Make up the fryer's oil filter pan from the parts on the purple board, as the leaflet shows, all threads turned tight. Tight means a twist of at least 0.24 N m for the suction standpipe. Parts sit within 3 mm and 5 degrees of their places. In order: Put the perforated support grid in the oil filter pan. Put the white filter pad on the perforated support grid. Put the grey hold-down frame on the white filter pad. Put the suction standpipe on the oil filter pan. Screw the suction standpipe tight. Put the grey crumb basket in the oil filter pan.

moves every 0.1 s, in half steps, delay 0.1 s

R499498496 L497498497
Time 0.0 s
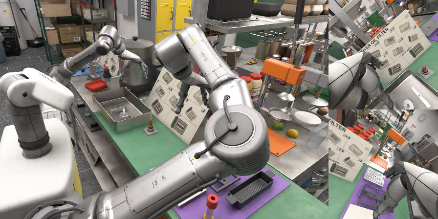C530 R528595420500600500591500542104t509490633i525612635m507613635r489613631e534560329 L465610514500600500409500458104t509510633i525388635m507387635r489387631e371611506

E490501
E466504
E433507
E400511
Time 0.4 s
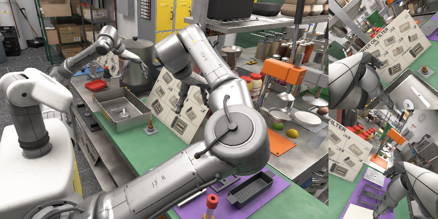C530 R528594420500600500591500542104t509490633i525612635m507613635r489613631e534560329 L465610514500600500409500459104t509510633i525388635m507387635r489387631e371611506

E378513
E371514
E380513
E406510
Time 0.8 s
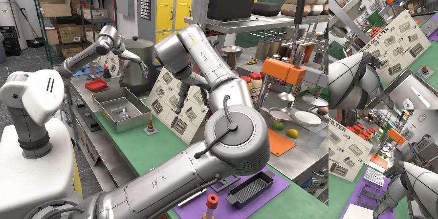C530 R528594420500600500591500542104t509490633i525612635m507613635r489613631e534560329 L465610514500600500409500458104t509510633i525388635m507387635r489387631e371611506

E442506
hold
hold
hold
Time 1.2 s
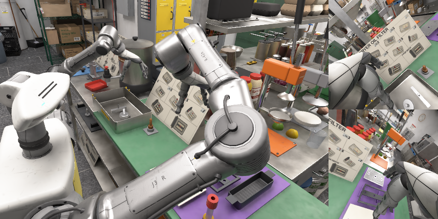C530 R528594420500600500591500542104t509490633i525612635m507613635r489613631e534560329 L465610514500600500409500458104t509510633i525388635m507387635r489387631e371611506

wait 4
Rt500496499i500506498m500502499
Rt498487494i500515492m500511494r500506497
Rt498478488i500524484m500517489r500512493
Rt498476485i500523482m500524482r500521486
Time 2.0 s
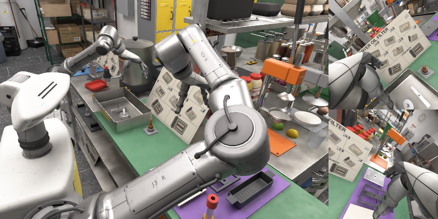C530 R528594420500600500591500542104t508486632i525617633m507616634r489614631e534560329 L465610514500600500409500458104t509510633i525388635m507387635r489387631e371611506

Rt498483488i500517482m500516486r500521484
Rt499491492i500509489m500510490r500518484
Rm500507494
Rm500505496
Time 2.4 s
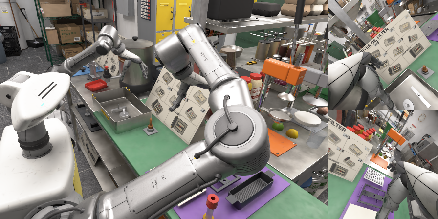C530 R528594420500600500591500542104t506462616i525641613m507638616r489638614e534560329 L465610514500600500409500458104t509510633i525388635m507387635r489387631e371611506

hold
B499506504
B496515510
B493526517
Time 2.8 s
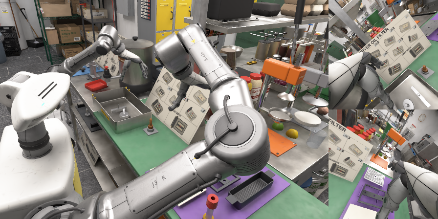C530 R527595421500600500591500542104t506461615i525642612m507643612r488643609e534560330 L464609514500600500409500458104t509510633i525388635m507387635r489387631e370611507

B490536524
L494500504 B487545531
B485552536
B483557539
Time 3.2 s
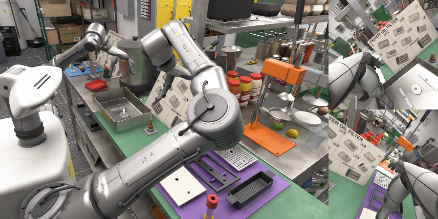C530 R513595440500600500588500548104t506461615i525642612m507643612r488643609e525560350 L444610529500600500412500452104t509510633i525388635m507387635r489387631e350612515

B482560541
B482562542
R499498496 B482561542
B483558540
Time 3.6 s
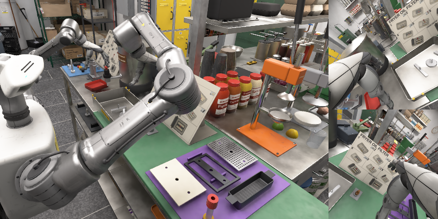C530 R483594471500600499581500558104t506461615i525642612m507643612r488643609e507560383 L404610552500600500419500442104t509510633i525388635m507387635r489387631e313611526

B484553536
B487547532
B489539527
B492529520
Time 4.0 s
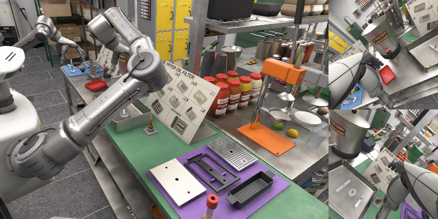C530 R454594496500600499575500567104t506461615i525642612m507643612r488643609e488560410 L367610567500600500425500433104t509510633i525388635m507387635r489387631e279611532

B495519513
hold
hold
hold
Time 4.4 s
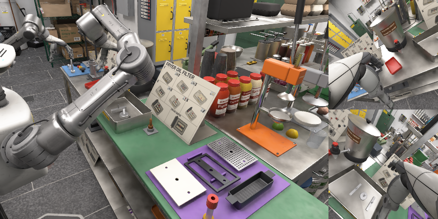C530 R442594505500600499572500570104t506461615i525642612m507643612r489643609e480560421 L352610572500600500428500430104t509510633i525388635m507387635r489387631e266610533

hold
hold
R516506486i500498502m500498502r500498502
R543514469502502501500t500504502i500495505m500494505r500495505
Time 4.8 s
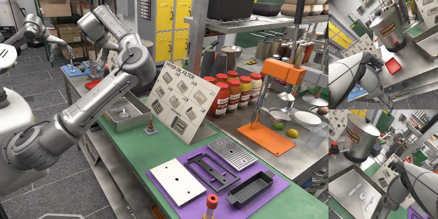C530 R443595505500600499572500570104t506461615i525642612m507643612r489643609e479560421 L353610572500600500428500430104t509510633i525388635m507387635r489387631e266611533

R569522450t501508505i500491508m500491508r500492508
R580526442502504501500t501509509i500490510m500489510r500490509
R584528439502504501500t501511509i500489510m500489510r500489509
R584530439502504501500t500505505i500496504m500495504r500495504
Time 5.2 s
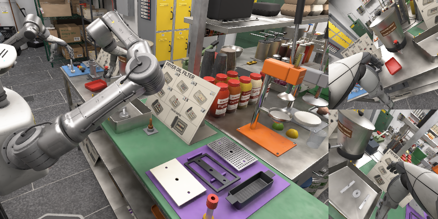C530 R456599496500600501573500569104t506468620i525634619m507634620r489635616e489564409 L353609572500600500428500430104t509510633i525388635m507387635r489387631e266611533

R584530439t500504502i500495503m500496503r500496503 L499498497
R588530438500504500500
R588530438502504501500
R586532438502504501500t500501500i500499501r500499501
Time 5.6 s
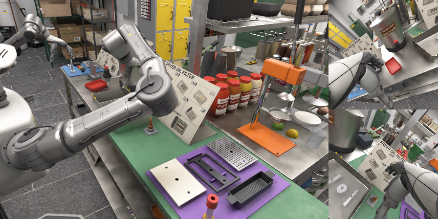C530 R474606484499600502574499567104t507474626i525627625m507627626r489628622e498572391 L353610572500600500428500430104t509510633i525388635m507387635r489387631e266611533

R586532438502504501500t499500500i500498502m500499501
R586532438502504501500i500500501m500499500
R587530440502504501500m500500499
R587530440500504500500m500500499
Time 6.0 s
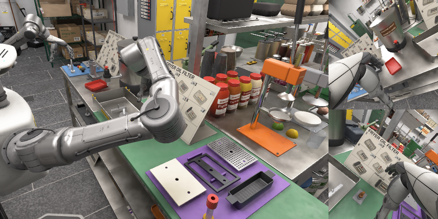C530 R492613471499600504576498565104t507475626i525626627m507626627r489627623e502580371 L353610572500600500428500430104t509510633i525388635m507387635r489387631e266611533

R587532440500504500500i500500499m500501500
R587532440502504501500e490520426
R587532440504504499500e486516431
R589532443503504499500
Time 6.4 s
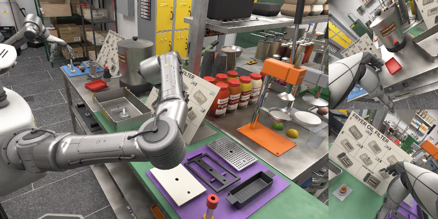C530 R511620459498600505578499563104t507475627i525626626m507627626r489627623e501585354 L353610572500600500428500430104t509510633i525388635m507387635r489387631e266611533

R590536450502504501500
R592540457502504501500
R592542463503504499500
R593544467503504499500
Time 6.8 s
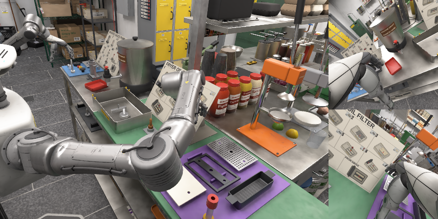C530 R530628448498600506579498561104t507475627i525626626m507627627r489627623e498589344 L353609572500600500428500430104t509510633i525388635m507387635r489387631e266611533

R594548474503504499500
R594550481503504499500
R594550487503504499500
R593550489503504499500
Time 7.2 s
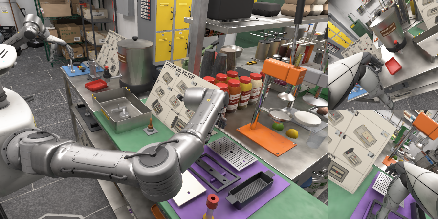C530 R551638443498600508581498559104t507475627i525626626m507627627r489627623e500595343 L353609572500600500428500430104t509510633i525388635m507387635r489387631e266611533

R589552494503504499500
R585550499503504499500
R568540501503504497500
R548528502
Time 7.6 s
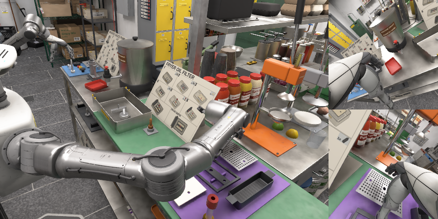C530 R571649441497600509582497557104t507475627i525626626m507627627r489627623e503603350 L353609572500600500428500430104t509510633i525388635m507387635r489387631e266611533

R523512502
hold
R497498501
hold
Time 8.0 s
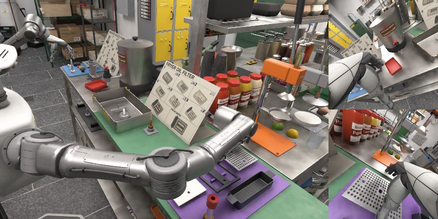C530 R577653441498600510583496556104t507475627i525626626m507627627r489627623e505606353 L353609572500600500428500430104t509510633i525388635m507387635r489387631e266611533

hold
hold
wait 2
R496496499
R496494499
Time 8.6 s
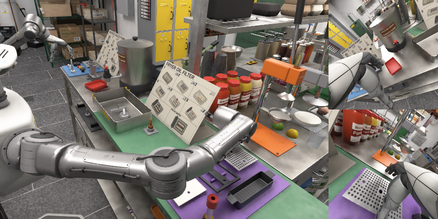C530 R577653442499600510583496556104t507475627i525626626m507627627r489627623e505606353 L353609572500600500428500430104t509510633i525388635m507387635r489387631e266611533

hold
hold
hold
R502518501501502503500
R503534503
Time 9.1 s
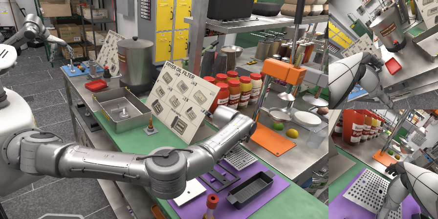C530 R577653442499600510583496556104t507475627i525626626m507627627r489627623e505606353 L353609572500600500428500430104t509510633i525388635m507387635r489387631e266611533

R503538503
R502532501e502508507
R498528499
R498522499
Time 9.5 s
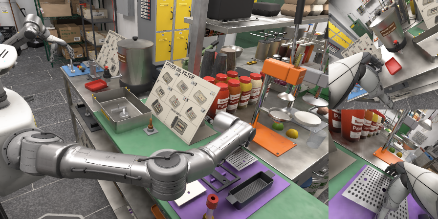C530 R578660442497599510583497555104t507475627i525626626m507627627r489627623e505608354 L353609572500600500428500430104t509510633i525388635m507387635r489387631e266611533

R498514499
hold
hold
Rt500500499i500499501m500498501r500498501
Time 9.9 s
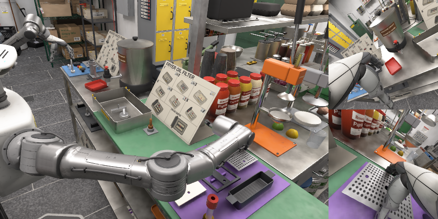C530 R578664442498599510583496555104t507475627i525626626m507627627r489627623e505609355 L353609572500600500428500430104t509510633i525388635m507387635r489387631e266611533

Rt501503500i500496503m500495503r500495504
Rt501504500m500495503
Rt501505501i500495503m500495503r500495503
Rt501505502i500495503m500495503r500494503
Rt501505503i500501500m500495503r500494503
